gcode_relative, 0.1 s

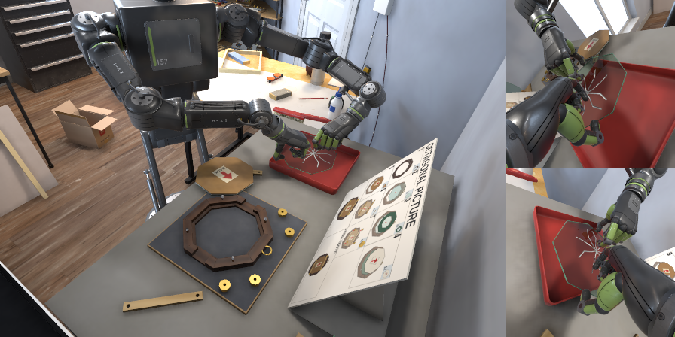R 443 255 59, 1 9 -100, 16 98 9, 28, tips 18 17 107, 16 75 108, 6 44 74, -10 41 66, -21 39 59. L 450 384 61, 0 -10 -99, -1 99 -10, 26, tips 18 -18 106, 16 -76 108, 6 -44 74, -10 -40 66, -22 -39 60. Base. Camera 1055 -198 632, -68 35 -64, 43 90 4

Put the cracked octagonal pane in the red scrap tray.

T1 G91 G1 X-2.4 Y9.3 Z-5.4 A0.0 B0.0 C0.0 S12.6
T2 G91 G1 X-1.7 Y9.4 Z-5.3 A0.0 B0.0 C-0.6 S22.8
